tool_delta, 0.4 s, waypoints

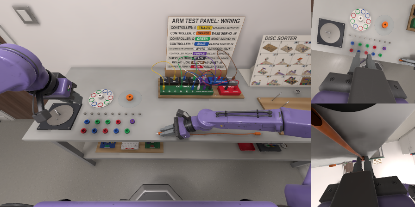R 38 578 277, -83 56 0, 0 0 -100, 11. L -291 352 296, 0 93 37, 100 0 0, 21. Head 0 52. Camera 596, 0 78 62, 100 0 0

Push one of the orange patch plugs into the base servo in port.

R391472413492532457489 L500500500
